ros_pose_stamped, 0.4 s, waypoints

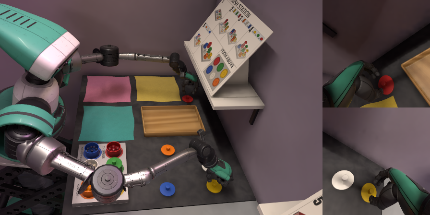R 746 -237 830, 0 0 -100, 99 -14 0, 36, tips 15 22 124, 24 73 126, 6 72 126, -10 40 66, -22 39 60. L 750 341 835, 1 1 -100, -99 -10 -1, 35, tips 15 -22 124, 23 -72 126, 6 -72 126, -10 -40 66, -21 -39 60. Base. Camera 373 -819 1694, 15 76 -64, 99 -12 10
right_pose: {position: {x: 0.7464, y: -0.2370, z: 0.8304}, orientation: {x: -0.754, y: -0.657, z: 0.001, w: 0.002}}
right_gripper: {position: 0.0361}
right_thumb: {thumb_x: 0.0149, thumb_y: 0.0215, thumb_z: 0.1245}
right_index: {index_x: 0.0235, index_y: 0.0728, index_z: 0.1257}
right_middle: {middle_x: 0.0061, middle_y: 0.0724, middle_z: 0.1257}
right_ring: {ring_x: -0.0098, ring_y: 0.0400, ring_z: 0.0658}
right_little: {little_x: -0.0215, little_y: 0.0394, little_z: 0.0595}
left_pose: {position: {x: 0.7503, y: 0.3415, z: 0.8354}, orientation: {x: -0.742, y: 0.671, z: 0.000, w: 0.004}}
left_gripper: {position: 0.0352}
left_thumb: {thumb_x: 0.0151, thumb_y: -0.0219, thumb_z: 0.1244}
left_index: {index_x: 0.0234, index_y: -0.0721, index_z: 0.1256}
left_middle: {middle_x: 0.0064, middle_y: -0.0721, middle_z: 0.1255}
left_ring: {ring_x: -0.0099, ring_y: -0.0403, ring_z: 0.0663}
left_little: {little_x: -0.0209, little_y: -0.0390, little_z: 0.0596}
base: {forward: 0.0000, left: 0.0000, turn_left: 0.000}

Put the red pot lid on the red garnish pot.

right_pose: {position: {x: 0.7460, y: -0.2363, z: 0.8120}, orientation: {x: -0.754, y: -0.656, z: 0.001, w: 0.002}}
right_gripper: {position: 0.0334}
right_thumb: {thumb_x: 0.0149, thumb_y: 0.0225, thumb_z: 0.1245}
right_index: {index_x: 0.0236, index_y: 0.0708, index_z: 0.1257}
right_middle: {middle_x: 0.0061, middle_y: 0.0714, middle_z: 0.1257}
right_ring: {ring_x: -0.0099, ring_y: 0.0400, ring_z: 0.0650}
right_little: {little_x: -0.0210, little_y: 0.0395, little_z: 0.0586}
left_pose: {position: {x: 0.7488, y: 0.3327, z: 0.8182}, orientation: {x: -0.745, y: 0.667, z: 0.006, w: 0.006}}
left_gripper: {position: 0.0332}
left_thumb: {thumb_x: 0.0151, thumb_y: -0.0229, thumb_z: 0.1244}
left_index: {index_x: 0.0234, index_y: -0.0711, index_z: 0.1256}
left_middle: {middle_x: 0.0064, middle_y: -0.0711, middle_z: 0.1256}
left_ring: {ring_x: -0.0100, ring_y: -0.0411, ring_z: 0.0661}
left_little: {little_x: -0.0205, little_y: -0.0391, little_z: 0.0596}
